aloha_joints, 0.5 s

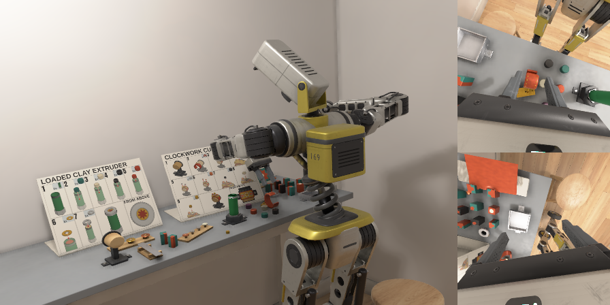R joints 128 79 -124 124 -83 89 -80, 340 -330 195, 0 0 -100, -84 -54 0, 110. L joints 78 -1 -85 54 109 -100 69, 409 -51 116, -55 -13 -83, -22 97 0, 47. Torso joints 467. Base. Camera -1178 1025 645, 85 -48 -20, -50 -86 -8
[1.358, -0.014, -1.490, 0.940, 1.908, -1.739, 1.209, 0.42, 2.234, 1.378, -2.170, 2.163, -1.444, 1.547, -1.394, 1.00, 0.467, 0.000, 0.000, 0.000]

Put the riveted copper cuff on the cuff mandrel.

[1.308, -0.038, -1.553, 0.873, 1.894, -1.679, 1.137, 0.42, 2.231, 1.378, -2.172, 2.164, -1.448, 1.543, -1.393, 1.00, 0.468, 0.000, 0.000, 0.000]
